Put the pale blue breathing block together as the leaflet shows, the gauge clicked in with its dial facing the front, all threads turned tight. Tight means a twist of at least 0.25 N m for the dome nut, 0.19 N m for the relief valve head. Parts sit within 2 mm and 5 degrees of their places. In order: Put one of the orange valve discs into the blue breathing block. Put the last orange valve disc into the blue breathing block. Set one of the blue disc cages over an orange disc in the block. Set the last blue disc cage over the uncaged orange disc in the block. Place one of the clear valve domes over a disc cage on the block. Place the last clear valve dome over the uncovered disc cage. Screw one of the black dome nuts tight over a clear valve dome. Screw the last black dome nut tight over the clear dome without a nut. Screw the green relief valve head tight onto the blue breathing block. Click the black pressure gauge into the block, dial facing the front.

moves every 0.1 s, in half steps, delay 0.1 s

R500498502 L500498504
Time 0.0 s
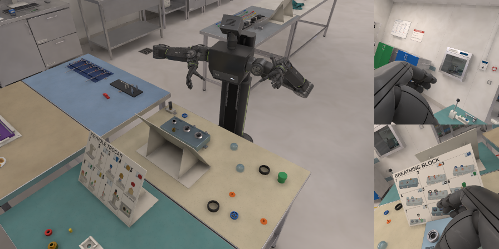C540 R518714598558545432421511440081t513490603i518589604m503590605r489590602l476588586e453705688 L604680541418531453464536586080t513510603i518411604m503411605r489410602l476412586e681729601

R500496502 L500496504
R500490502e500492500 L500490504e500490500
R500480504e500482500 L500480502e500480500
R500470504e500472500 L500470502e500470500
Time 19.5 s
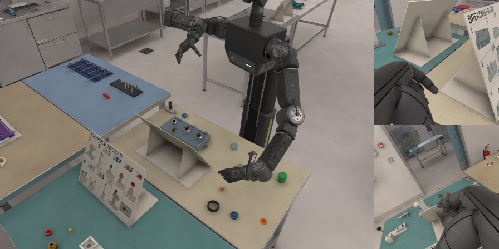C540 R506644540528545415404511474081t513490603i518589604m503590605r489590602l476588586e481635648 L548745451485574566598500522033t512492604i513429605m506463562r492466555l482467550e618689483

hold
L500500502
R500506502e500510498 L502506504e498508498
R502520504e500522500 L502520504e498520498
R502536504e500538500 L502534504e496536498
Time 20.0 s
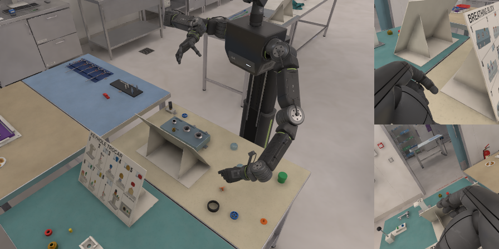C540 R506644540528545415404511474081t513490603i518589604m503590605r489590602l476588586e481635648 L548745451485574565598500522033t512492604i513429605m506463562r492466555l482467550e618690483

R502550502e500548500 L500548502e490544501
R500556502e500554500 L500556502e486550501
R500556502e500554500 L500556502e488550501
R500552504e500552500 L502550502e492548501
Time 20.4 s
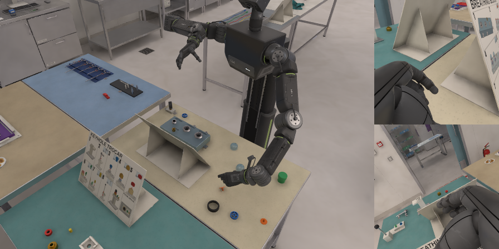C540 R506653540528545415404511474081t513490603i518589604m503590605r489590602l476588586e481643648 L548754451485574565598500522033t512492604i513429605m506463562r492466555l482467550e617697483

R502546504e500548498 L502544502e496546498
R502544504e500548498 L502542504e498546498
R502544502e500548498 L500544502e496546498
R502548502e500550498 L500546502e496548498
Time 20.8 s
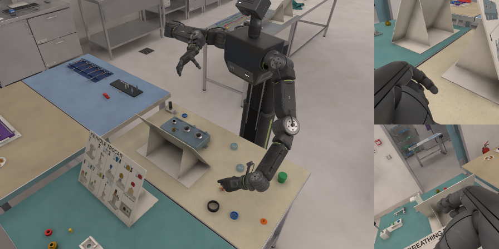C540 R506662540528545415404511474081t513490603i518589604m503590605r489590602l476588586e481652648 L548763451485574565598500522033t512492604i513429605m506463562r492466555l482467550e617706483

R502548502e500550500 L500548502e496550498
R500550504e500552500 L500548502e496550500
R500548504e500550500 L502548504e496550500
R502540504e500546500 L502540504e500546500
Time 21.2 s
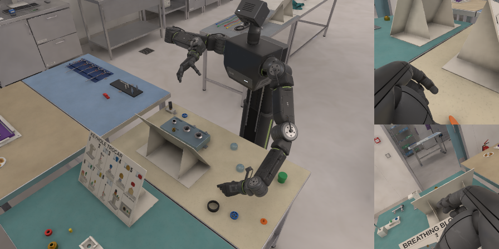C540 R506671540528545415404511474081t513490603i518589604m503590605r489590602l476588586e481661648 L548772451485574565598500522033t512492604i513429605m506463562r492466555l482467550e617715483

R502526502e500534498 L502526504e508540497
R502512502
L502502502
hold
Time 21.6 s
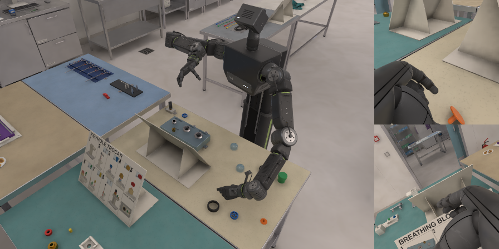C540 R506676540528546415404511474081t513490603i518589604m503590605r489590602l476588586e481667648 L548777451485574565598500522033t512492604i513429605m506463562r492466555l482467550e618722483

hold
hold
L499508512500496500500
L498518522500490500500
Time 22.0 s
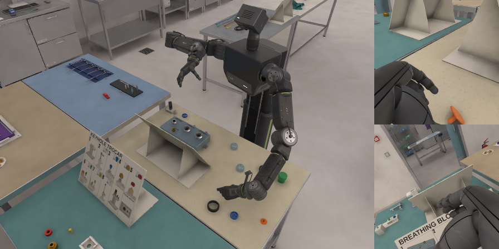C540 R506676540528545415404511474081t513490603i518589604m503590605r489590602l476588586e481667648 L548777451485574565598500522033t512492604i513429605m506463562r492466555l482467550e618722483

L497528528500488502500
L497530530
L495528529500496500500
L494524525
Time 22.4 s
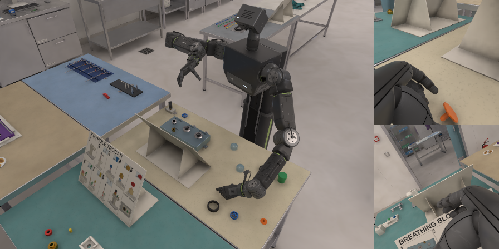C540 R506676540528545415404511474081t513490603i518589604m503590605r489590602l476588586e481667648 L547782455481574564596500527033t512492604i513429605m506463562r492466555l482467550e622725485

L497514516
hold
L502500504
hold
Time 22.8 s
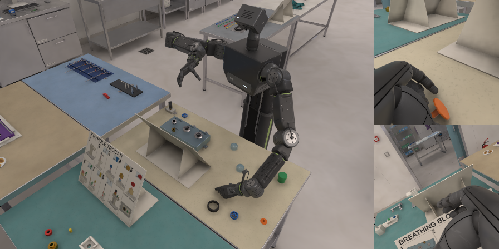C540 R506677540528545415404511474081t513490603i518589604m503590605r489590602l476588586e481667648 L546785458481574564596500528033t512492604i513429605m506463562r492466555l482467550e623727487

hold
Lt500496500i500504500
Lt500494500i500506500
hold
Lt500496500i500505500
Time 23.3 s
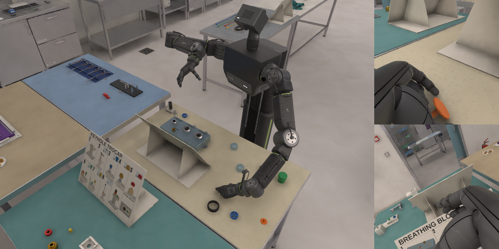C540 R506676540528545415404511474081t513490603i518589604m503590605r489590602l476588586e481667648 L546785458481574564596500528027t512488604i513434605m506463562r492466555l482467550e623727487

Lt500496500i500505500
hold
Lt500496500i500504500
Lt500496500i500504500
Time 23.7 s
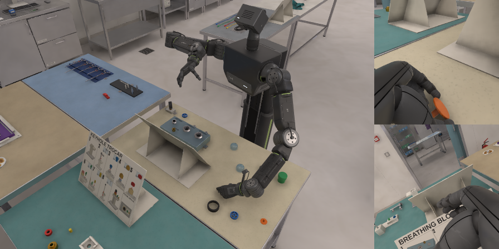C540 R506676540528545415404511474081t513490603i518589604m503590605r489590602l476588586e481667648 L546785458481574564596500528020t513484604i513439605m506463562r492466555l482467550e623727487

Lt500496500i500504500
Lt500499500i500501500
Lt501495499i501505499m500500499r500500499l500500499
Lm500500497r500500497l500500498
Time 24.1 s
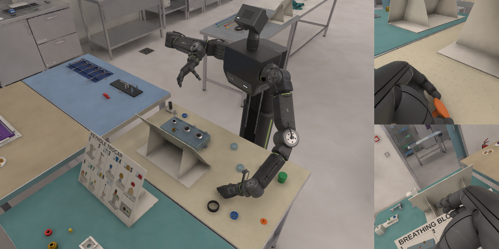C540 R506676540528545415404511474081t513490603i518589604m503590605r489590602l476588586e481667648 L546785458481574564596500528018t513482605i513440605m506463562r492466555l482467550e623727487

Lt500494499i500507499
Lt499496499i500505499m500500497l501500498
Lt500497500m500500497r500499498l501500498
Lt500498500i500502500
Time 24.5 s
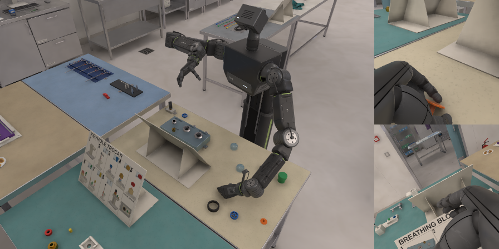C540 R506676540528545415404511474081t513490603i518589604m503590605r489590602l476588586e481667648 L546785458481574564596500528010t513477604i513446604m506463558r492466553l482467548e623727487

Lt500499501i500501501m499500505r500500503l500500503
Lt500498501
Lt500497501i500502501
Lt500495500i500504500m500500501
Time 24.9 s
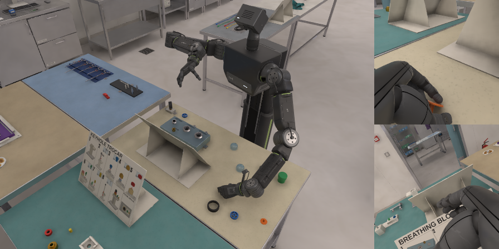C540 R506676540528545415404511474081t513490603i518589604m503590605r489590602l476588586e481667648 L546785458481574564596500528008t513475605i513447605m505463562r492466555l482467550e623727487

Lt500494500i500505500
Lt500494500i501506500
Lt500504500i500496500
Lt499512499i499488499
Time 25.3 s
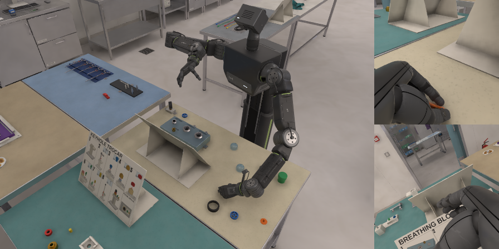C540 R506676540528545415404511474081t513490603i518589604m503590605r489590602l476588586e481667648 L546785458481574564596500528000t513470605i514452606m505463562r492466555l482467550e623727487

Lt500514499i499485499
Lt500508500i499491500
Li500498500
hold
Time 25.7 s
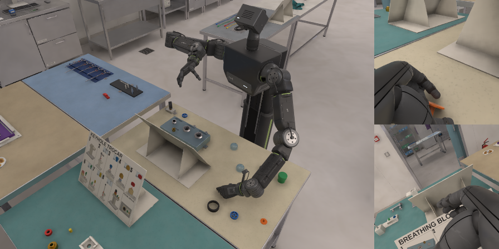C540 R506676540528545415404511474081t513490603i518589604m503590605r489590602l476588586e481667648 L546785458481574564596500528019t513483605i513439605m505463562r492466555l482467550e623727487

Li500501500
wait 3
L502494498
L507478485
L512466473500498500500
L516466474500486500500
L516474482498474500500
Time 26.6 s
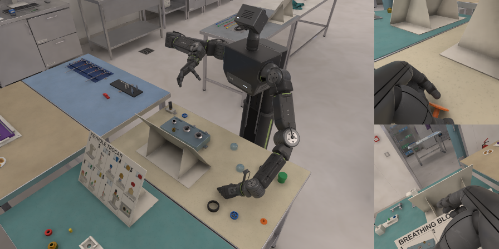C540 R506676540528545415404511474081t513490603i518589604m503590605r489590602l476588586e481667648 L547782456481574564596500528019t513483605i513439605m505463562r492466555l482467550e623725486

L515486493498462498500
L514492499498458498500
L510496501498456500500
L510498503498456500500
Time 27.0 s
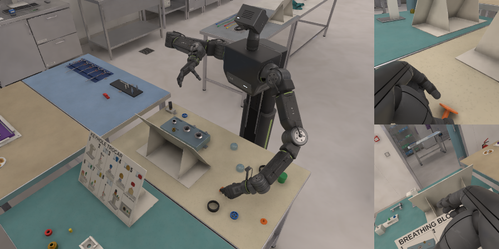C540 R506676540528545415404511474081t513490603i518589604m503590605r489590602l476588586e481667648 L549779453470575558588499547019t513483605i513439605m505463562r492466555l482467550e634724487

L510498503498454500500
L511498505500454500500
L511498505498454500500e543462492
L511500507498456500500
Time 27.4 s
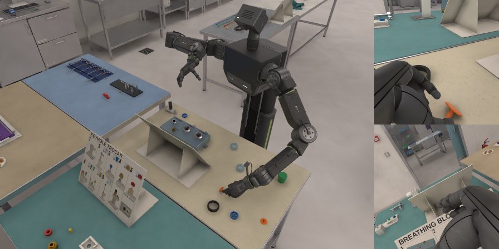C540 R506677540528545415404511474081t513490603i518589604m503590605r489590602l476588586e481667648 L551779452455576547571499570019t513483605i513439605m505463562r492466555l482467550e645722488

L509498507498462500500
L507496507500468502500
L504496504500478502500
L504498502500486500500
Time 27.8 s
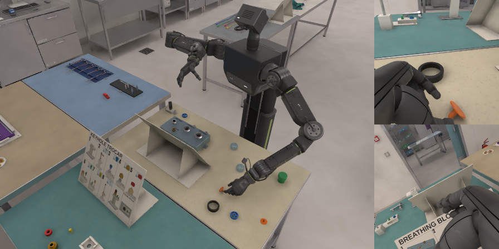C540 R506677540528545415404511474081t513490603i518589604m503590605r489590602l476588586e481667648 L552779453446577534552500585019t513483605i513439605m505463562r492466555l482467550e650717488

L502498502500492500500
L502498502
hold
hold
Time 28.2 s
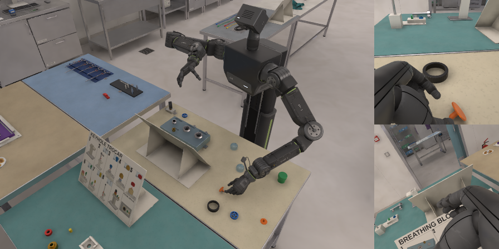C540 R506676540528545415404511474081t513490603i518589604m503590605r489590602l476588586e481667648 L552779453443577530547500589019t513483605i513439605m505463562r492466555l482467550e652720491

L498500502t500499500
L492510505t500498500i500501500
L485520507t501489498i501510498m500500499r500500499l500500499
L481524510t500498500i500502500m500500501r500500501l500500499
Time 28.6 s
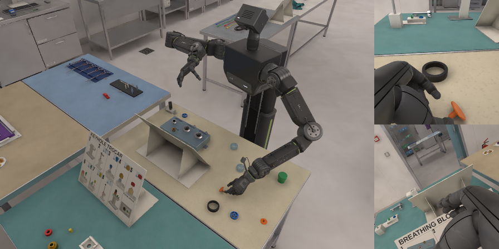C540 R506676540528545415404511474081t513490603i518589604m503590605r489590602l476588586e481667648 L551780453443577530546500589017t513481605i513440605m505463562r492466555l482467550e651721491

L481526512t500492498i500506499m501500500r499500500
L483522512t499503501i499498501m500500501r500500501l500500501
L487520511
L491510507t500504501
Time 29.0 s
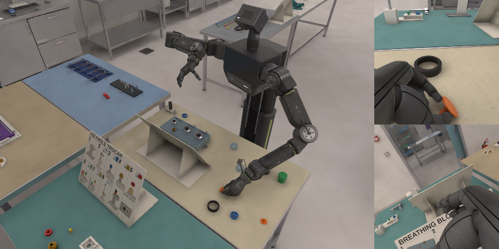C540 R506677540528545415404511474081t513490603i518589604m503590605r489590602l476588586e481667648 L548785455443577530547500589010t513476604i513444605m505464562r492466556l482467550e647725493

L496504504
hold
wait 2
Lt500494500i500505500
hold
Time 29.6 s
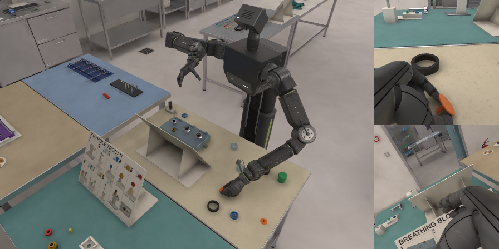C540 R506676540528545415404511474081t513490603i518589604m503590605r489590602l476588586e481667648 L547786455443577530546500589013t513479605i513443605m505464563r492466556l482467550e646727494

Lt500494500i501506500
Lt500495500i501506500
Lt500495500i501505500
Lt500495500i500506500
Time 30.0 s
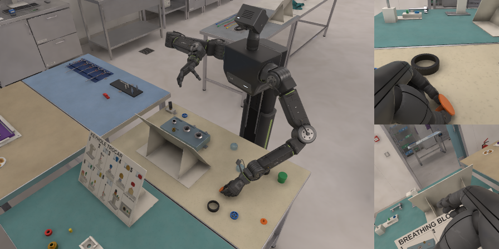C540 R506677540528545415404511474081t513490603i518589604m503590605r489590602l476588586e481667648 L547786455443577530546500589003t513472605i513449606m505464563r492466556l482467550e646727494

Lt500495500i500506500
Lt500497499i500504499m500500499r500500499l500500499
Li501504498m500500498r500500498l500500498
Lt500497498i501503498
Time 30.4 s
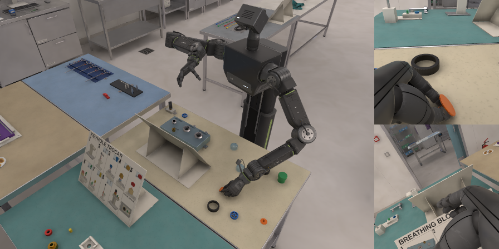C540 R506676540528545415404511474081t513490603i518589604m503590605r489590602l476588586e481667648 L547786455443577530546500589000t513470605i513452607m505464562r492466556l482467550e646727494

Li500501498m500500498r500500498
hold
hold
hold
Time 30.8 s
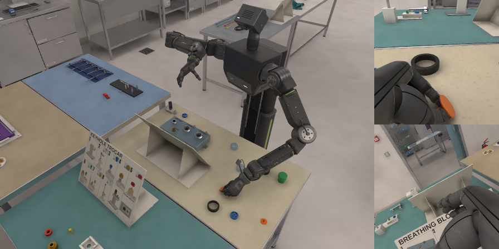C540 R506677540528545415404511474081t513490603i518589604m503590605r489590602l476588586e481667648 L547786455443577530546500589000t513470604i513453606m505463560r492466553l482467548e646727494

L500484502
L500470502498500498500
L500470502493502493500
L500480502487506487500
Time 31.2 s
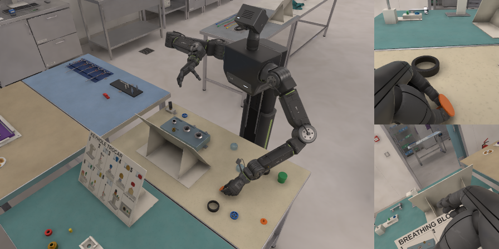C540 R506677540528545415404511474081t513490603i518589604m503590605r489590602l476588586e481667648 L547784455443577530546500589000t513470604i513452605m505463560r492466553l482467548e647726494

L498490504478510480500
L496492504474512474500
L496494504471512470500
L494494505469512469500
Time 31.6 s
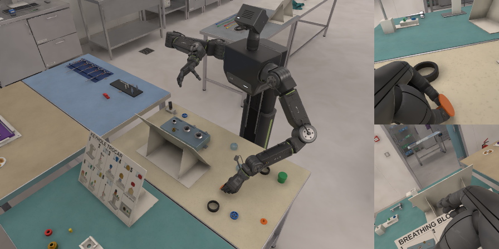C540 R506676540528545415404511474081t513490603i518589604m503590605r489590602l476588586e481667648 L547782455454586523551505586000t513470604i513452605m505463560r492466553l482467548e646727494

L496496504469514469500
L497494506469514469500
L497496506469514469500e479500490
L497496506469514469500
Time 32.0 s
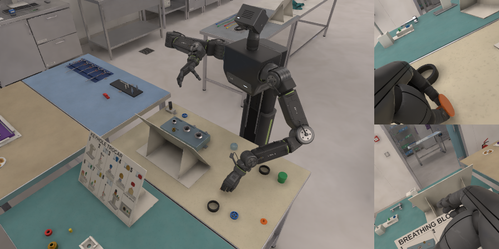C540 R506677540528545415404511474081t513490603i518589604m503590605r489590602l476588586e481667648 L547782455473596508559510580000t513470604i513452605m505463560r492466553l482467548e643728494

L497498506469514469500
L497498506471514468500
L495498507471512470500
L497498506469512471500
